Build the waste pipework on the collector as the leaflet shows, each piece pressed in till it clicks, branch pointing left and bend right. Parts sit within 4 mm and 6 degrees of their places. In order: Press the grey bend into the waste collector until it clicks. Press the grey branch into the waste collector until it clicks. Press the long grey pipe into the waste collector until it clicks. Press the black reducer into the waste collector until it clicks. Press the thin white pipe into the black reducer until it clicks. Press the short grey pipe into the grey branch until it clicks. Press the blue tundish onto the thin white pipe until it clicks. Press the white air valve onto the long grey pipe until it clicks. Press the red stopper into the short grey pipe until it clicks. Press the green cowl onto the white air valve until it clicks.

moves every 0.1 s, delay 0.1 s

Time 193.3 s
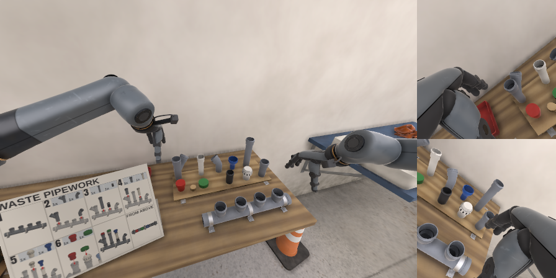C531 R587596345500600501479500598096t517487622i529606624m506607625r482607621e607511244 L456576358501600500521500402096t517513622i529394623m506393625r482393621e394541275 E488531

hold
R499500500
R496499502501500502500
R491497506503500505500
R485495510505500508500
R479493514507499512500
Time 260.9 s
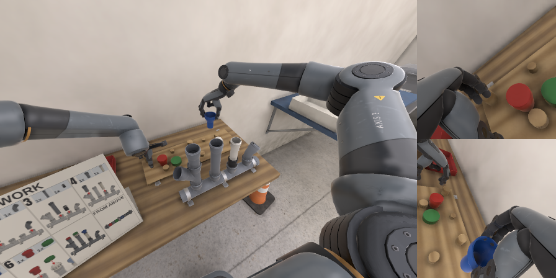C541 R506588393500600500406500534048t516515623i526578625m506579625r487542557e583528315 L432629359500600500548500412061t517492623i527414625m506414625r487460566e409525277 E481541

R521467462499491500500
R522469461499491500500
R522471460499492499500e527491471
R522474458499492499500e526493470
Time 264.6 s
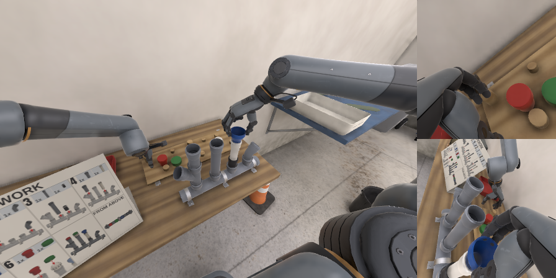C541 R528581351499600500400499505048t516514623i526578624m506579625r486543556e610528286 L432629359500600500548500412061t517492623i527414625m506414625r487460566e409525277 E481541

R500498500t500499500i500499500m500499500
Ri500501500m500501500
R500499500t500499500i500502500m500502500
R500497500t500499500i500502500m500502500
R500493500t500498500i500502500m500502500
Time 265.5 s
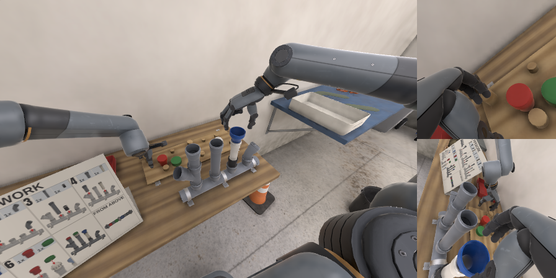C541 R527574356499600501400499505073t516502623i528591625m506591625r487540562e608527290 L432629359500600500548500412061t517492623i527414625m506414625r487460566e409525278 E481541

R490516536i500499500m500499500r500500504e480497528
R489529539t500501500r500500503
R489535538t500501500i500499500
R490539536
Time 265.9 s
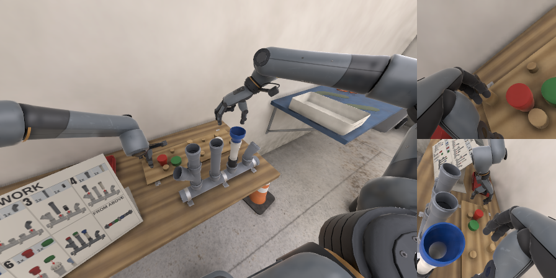C541 R522585372500600500400500505071t517503623i528590625m506590625r487540566e598527303 L432629359500600500548500412061t517492623i527414625m506414625r487460566e409525277 E481541

R491540535
R491541534
R491542532e472518526
R491543531e469520525
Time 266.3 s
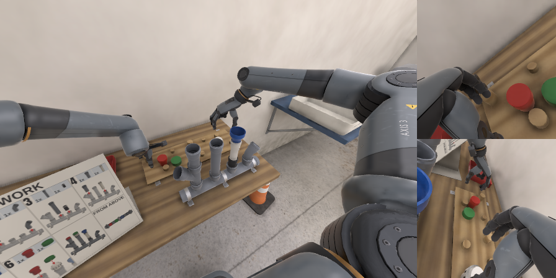C541 R518603387500600500400500505071t517503623i528590625m506590625r487540566e586534315 L432629359500600500548500412061t517492623i527414625m506414625r487460566e409525277 E481541

R492543529
R493540525500500500500
R496531517
R498520510
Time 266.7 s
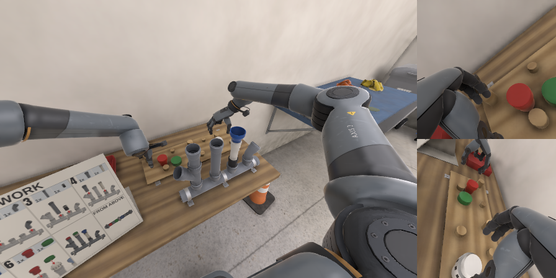C542 R516619398500600499400500505071t517503623i528590625m506590625r487540566e574546323 L432629359500600500548500412061t517492623i527414625m506414625r487460566e409525277 E481541

R499509504
hold
hold
hold
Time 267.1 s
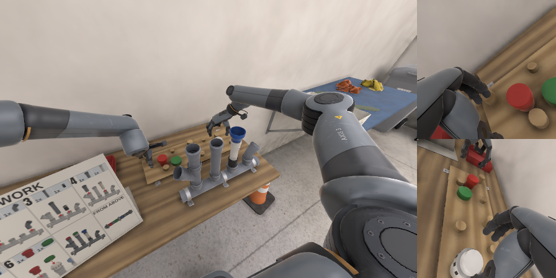C541 R515622399500600500400500505071t517503623i528590625m506590625r487540566e572548324 L432629359500600500548500412061t517492623i527414625m506414625r487460566e409525277 E481541

R501502501
R501504501
R500507500
R500510500
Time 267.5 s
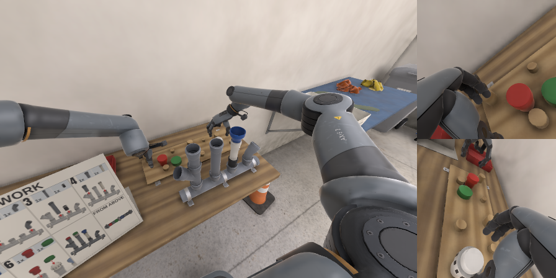C541 R515623399500600500400500505071t517503623i528590625m506590625r487540566e572549324 L432629359500600500548500412061t517492623i527414625m506414625r487460566e409525277 E481541

R501515500
R501518500
R500518500e495507503
R500518500e495505502
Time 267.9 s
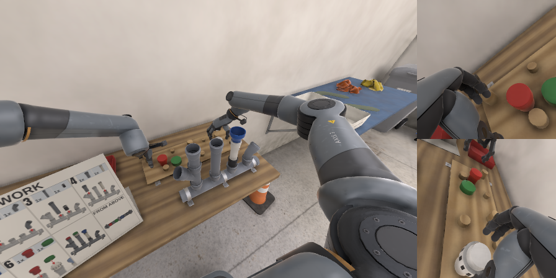C541 R516631399500600500400500505071t517503623i528590625m506590625r487540566e570552325 L432629359500600500548500412061t517492623i527414625m506414625r487460566e409525277 E481541

R500513500
R500509499t500504500i500497500m500497500
R500504500t500509500i499492500m500492500
R500502500t500513500i499488500m500488500
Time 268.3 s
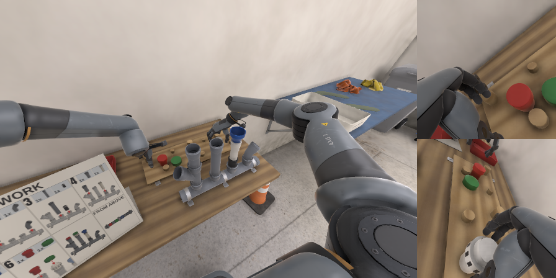C541 R516635399500600500400500505064t517506623i527587625m506587625r487540566e568555325 L432629359500600500548500412061t517492623i527414625m506414625r487460566e409525277 E481541

Rt500512500i499488500m500488500
Rt500511500i499488500m500488500
Rt500499500i500499500m500499499
Rt501517498i500493499m500493498r500500499
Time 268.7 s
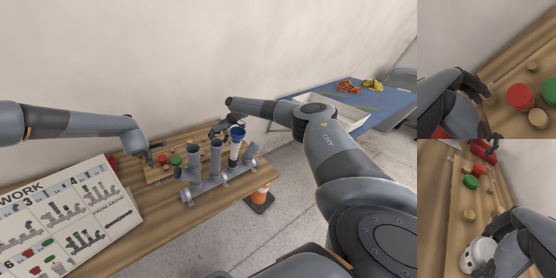C541 R516635400500600500400500505050t516512624i526578625m506578626r487540566e568555325 L432629359500600500548500412061t517492623i527414625m506414625r487460566e409525277 E481541

Rt503536491i499486497m500486495r500500497
R500495500t505547484i498478495m500479493
R500488499t505545485r500500497
R500476498t506546484i498474494m500475492r500500497
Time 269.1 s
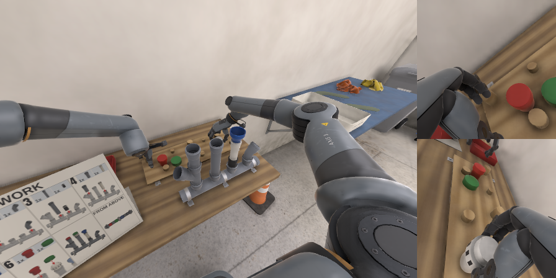C542 R516633399500600500400500505046t516516623i526579625m506578625r487540563e569553325 L432629359500600500548500412061t517492623i527414625m506414625r487460566e409525277 E481541

R500464496500499500500
R499455492500498500500r500500497
R498450487500498500500e516470492
R498449482500498500500t506546483m500476492r500500497e518467488
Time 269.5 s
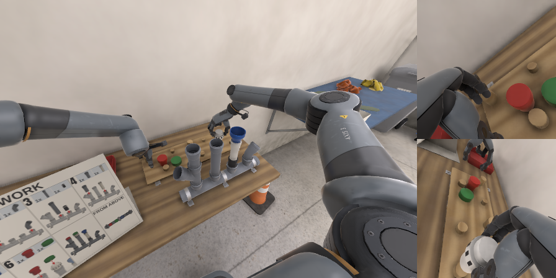C541 R515615396500600500400500503046t516515624i526578625m506577625r487540560e576543322 L432629359500600500548500412061t517492623i527414625m506414625r487460566e409525277 E481541

R498451478500497500500
R497453474
R497453472499497500500r500501499
R496454470499497500500
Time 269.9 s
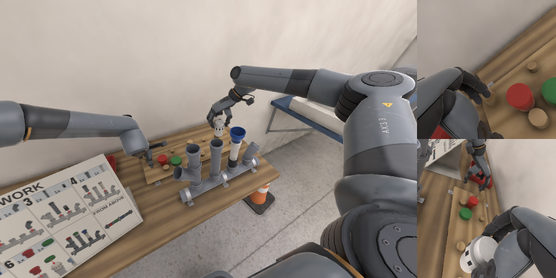C541 R514594385500600500400500499046t516515624i526578625m506578625r487541558e585532315 L432629359500600500548500412061t517492623i527414625m506414625r487460566e409525277 E481541

R496456469500497500500e515480483
R496457467500497500500r500501499e514481482
R496458465499497500500
R495461463
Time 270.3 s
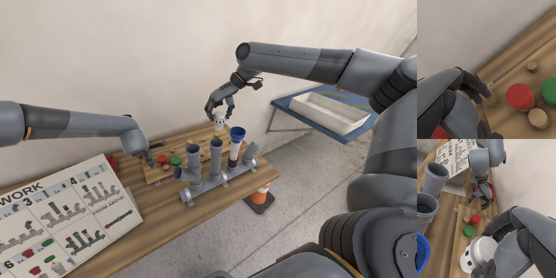C541 R512575370500600501400500495046t516515624i526578625m506578625r487542557e592524307 L432629359500600500548500412061t517492623i527414625m506414625r487460566e409525277 E481541

R495463462499498500500
R495467459500497500500
R495474457499497500500
R495488459499497500500
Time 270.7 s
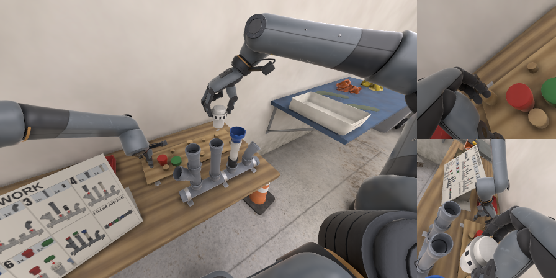C541 R510561352500600500400500491046t516515624i526578625m506578625r487542557e599521299 L432629359500600500548500412061t517492623i527414625m506414625r487460566e409525277 E481541

R496502465499497500500
R497512477499498500500
R498514488
R499510496
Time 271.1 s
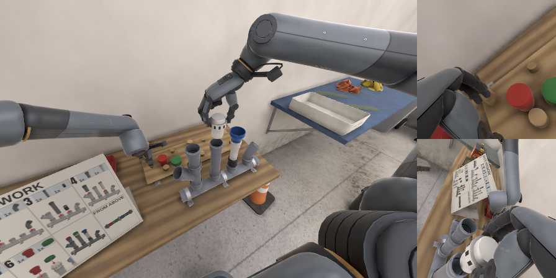C541 R508564341500600500401500488046t516515624i526578625m506578625r487542557e602522295 L432629359500600500548500412061t517492623i527414625m506414625r487460566e409525277 E481541

hold
hold
hold
R500501500
R500503500
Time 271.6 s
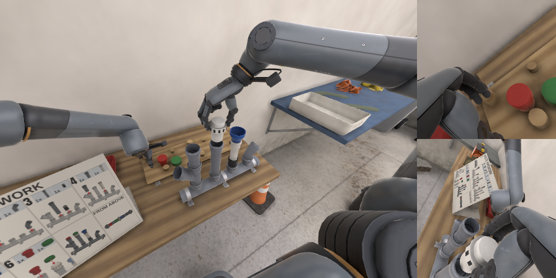C541 R508565341500600500401500488046t516515624i526578625m506578625r487542557e603522295 L432629359500600500548500412061t517492623i527414625m506414625r487460566e409525277 E481541

R500505501
R500506501e499498500
R500508501499500501500e499498500
R499510500
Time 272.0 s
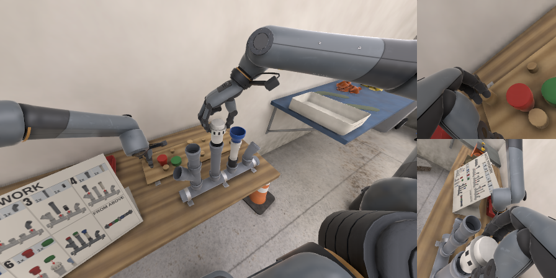C541 R508568342499600499401499488046t516515624i526578625m506578625r487542557e602522295 L432629359500600500548500412061t517492623i527414625m506414625r487460566e409525277 E481541

R500513500
R500516500
R500518499
R500518499t507546483r500501500
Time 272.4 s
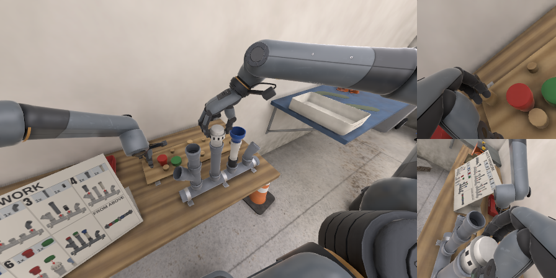C541 R508575342499600499401499488046t516515624i526578625m506578625r487542557e603523295 L432629359500600500548500412061t517492623i527414625m506414625r487460566e409525277 E481541

R500516500
R500515500
R500517499
R500517500t505546483
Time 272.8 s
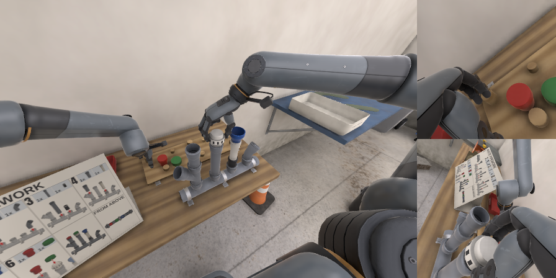C541 R508578343499600501401499488046t517515623i526578625m506577625r486543557e603524297 L432629359500600500548500412061t517492623i527414625m506414625r487460566e409525278 E481541

R500513500
R501508500
R500502500 L499501502
R500497500 L499500501
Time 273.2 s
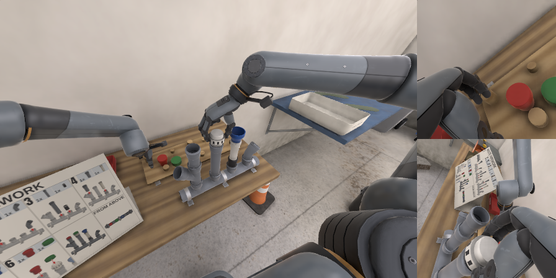C541 R508578342499600499401499488046t516515623i526578625m506577625r486543557e603524296 L432629359500600500548500412061t517492623i527414625m506414625r487460566e409525277 E481541

R501496499
R500496499
hold
hold
R500497499t503536490i498481496m500482494 L505497505500503500500
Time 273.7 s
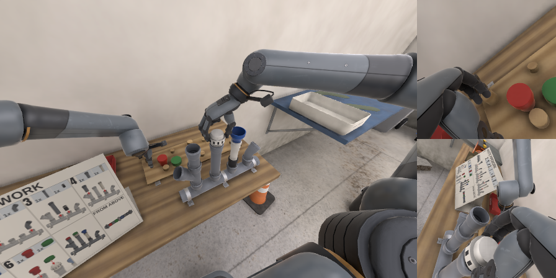C542 R508577342499600499401499488046t516515623i526578625m506577625r486543557e603524295 L432629358500600500548500412061t517492623i527414625m506414625r487460566e409525277 E481541

R500498499t501513498i499493499m500494498 L511495512500505500500
Rt500499500i500501500m500501500 L518496520500508500500
Rt500499500i500501500m500501500 L521499524500510500500
R500496500t500499500i500502500m500501500 L517503520501509500500
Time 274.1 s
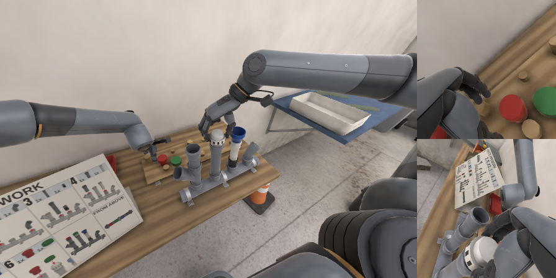C541 R508577342499600499401499488051t516512623i527580625m506579625r486543557e603524295 L439628367500600499538499407061t517492623i527414625m506414625r487460566e412529280 E481541

R500492500t500499500i500502500m500502500 L511506512501506500500
R501483500t500495500i500505500m500505500r500499501 L506503506501503500500
R502475502500502500500t500490500i501510500m500510500r500499505 L501501501
R507470510500509499500i501510500m500510500r500497507
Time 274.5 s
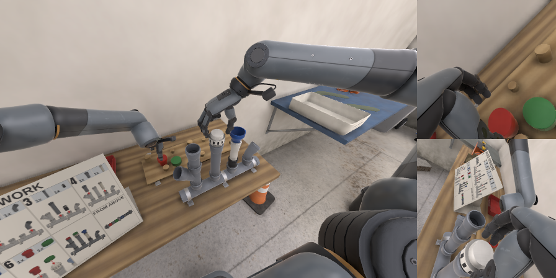C541 R509570342499600499401499489061t516508623i527586625m506584625r487542558e603523295 L442629370500600500532500405061t517492623i527414625m506414625r487460566e413532282 E481541

R512469519500515499500t501495500i501505500m500506500r500498507
R518473530500520500500i500500499r500499505
R524480538500524500500i500499500r500500503
R526485542501526499500e501497496
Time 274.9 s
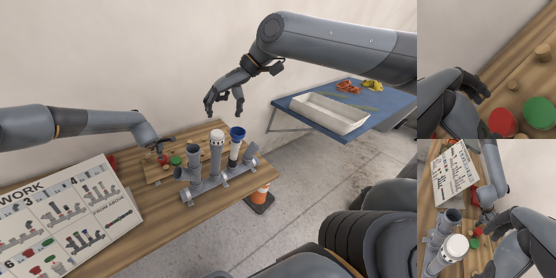C541 R516558355499600499402499519071t517503623i528590624m506590625r487540566e604523293 L442629370500600500532500405061t517492623i527414625m506414625r487460566e413532282 E481541

R524489539501524499500r500500501
R518492530501518499500t500501500
R511496519501512499500
R505498509
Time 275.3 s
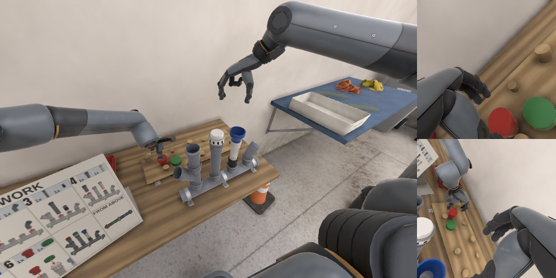C541 R525554368500600500411500546071t517503623i528590625m506590625r487540566e604522292 L442629370500600500532500405061t517492623i527414625m506414625r487460566e413532282 E481541

R502500503500501500500
hold
hold
R499500499 L500502500
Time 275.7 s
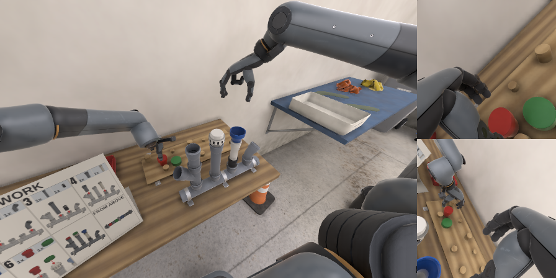C541 R525554369500600500412500547070t517503623i528590625m506590625r487540566e604522293 L442629370500600500532500405061t517492623i527414625m506414625r487460566e413532282 E481541

L500505500
L500509500
L500513500
L500517499
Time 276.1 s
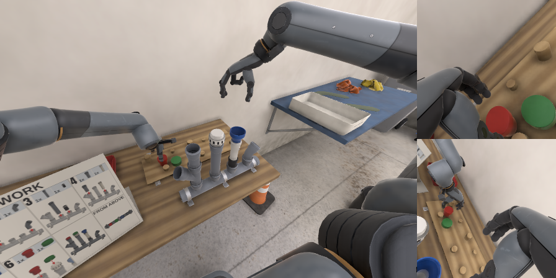C541 R525554369500600500412500547070t517503623i528590625m506590625r487540566e604522293 L442633370500600500532500405061t517492623i527414625m506414625r487460566e414534283 E481541

L500518499
L501514500
L500509500t500496500i500503500m500503500
L500505500t500490500i499509500m500508500
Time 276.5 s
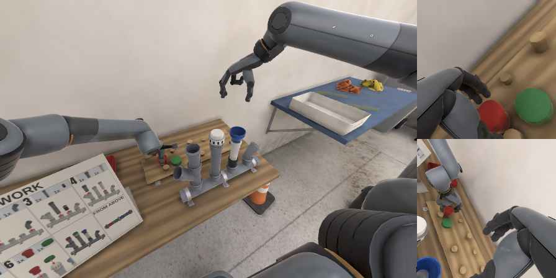C541 R525554369500600500412500547070t517503623i528590625m506590625r487540566e604522293 L442639370500600500532500405060t517492623i527415625m506414625r487460566e415538284 E481541

L500502500t500487500i499512500m500512500
Lt500488500i499512500m500512500
Lt500494500i499508500m500512499
Lt501493499i500503500m500503499
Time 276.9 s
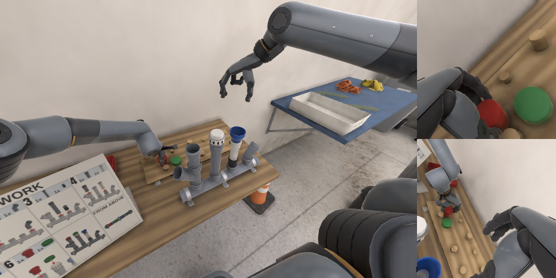C541 R525554369500600500412500547070t517503623i528590625m506590625r487540566e604522293 L442640370500600500532500405043t516484624i526425625m506425625r487460566e415538285 E481541

Lt502474494i499510498m500510496r500500498
Lt505457485i499518495m500517493r500500497
Lt505455483i498521494m500520492
L500497500t506454482i498525493m500524491r500500497
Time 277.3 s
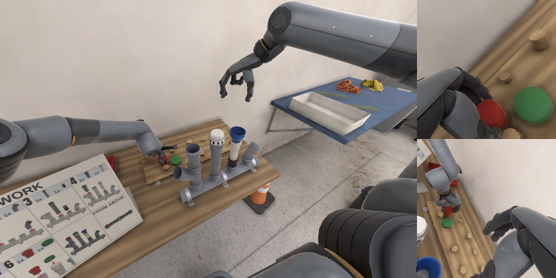C541 R525554369500600500412500547070t517503623i528590625m506590625r487540566e604522293 L442640370500600500532500405040t516481623i526425625m506424625r487460564e415538285 E481541

L500493499t506455482r500500497
L502483498e499487497
L504471496r500500497e497478493
L508462492e496473490
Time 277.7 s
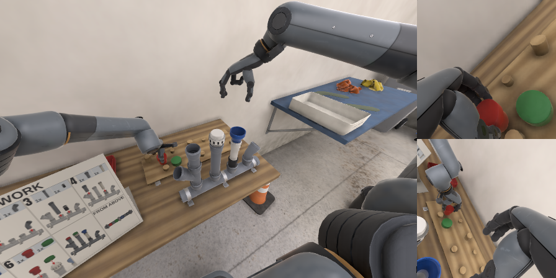C541 R525555369500600500412500547070t517503623i528590625m506590625r487540566e604522292 L443633369500600500532501405040t516481623i526425625m506424625r487460561e415533283 E481541

L515456488e497469488
L519454484r500499498e498468486
L521454482e499468485
L523455480e500470484
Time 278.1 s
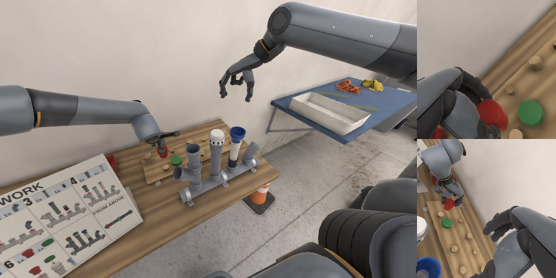C541 R525555369500600500412500547070t517503623i528590625m506590625r487540567e604522293 L450613363499600501532501405040t516481623i526425625m506424625r487459558e414519277 E481541

L524454480r500499499e501472484
L524456479e502474483
L524456479e503476483
L525457479499500499500r500499499e504478484
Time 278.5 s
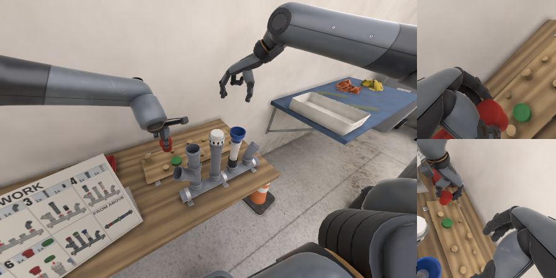C541 R525554369500600500412500547070t517503623i528590625m506590625r487540567e604522293 L461593354499600501532501405040t516481623i526425625m506424625r487458557e415507270 E481541

L526457479e505479484
L526458477e506480485
L527458477e507481485
L528461476
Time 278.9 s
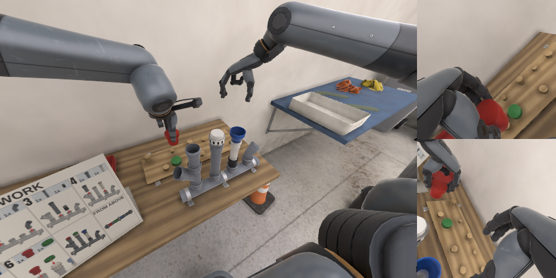C541 R525555369500600500412500547070t517503623i528590625m506590625r487540567e604522293 L472575344500600500532500405040t516481623i526425625m506424625r486457557e417498263 E481541

L530464474
L529472475
L528487476
L522500481
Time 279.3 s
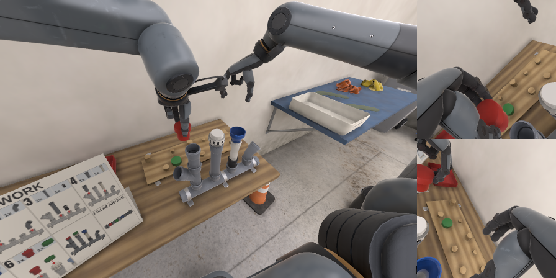C541 R525554369500600500412500547070t517503623i528590625m506590625r487540567e604522293 L485563332500600500532500405040t516481623i526425625m506424625r486457556e422492259 E481541

L513507490
L506509495
hold
L500501500
